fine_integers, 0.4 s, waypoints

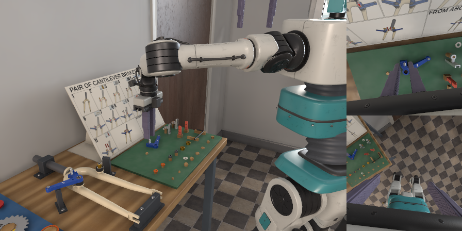R 365 73 470, 0 0 -100, 0 -100 0, 128. L 356 519 60, 0 1 -100, 65 -76 0, 22. Base. Camera -550 754 513, 87 -32 -37, -34 -94 1
36538,7265,46960,-31409,-1,-9,12800,35616,51871,6017,-29465,-10788,-105,2232,0,0,0

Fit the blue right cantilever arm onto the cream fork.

36545,7267,46955,-31408,-1,-3,12800,35648,51778,3846,-29465,-10788,30,2232,1,3,0
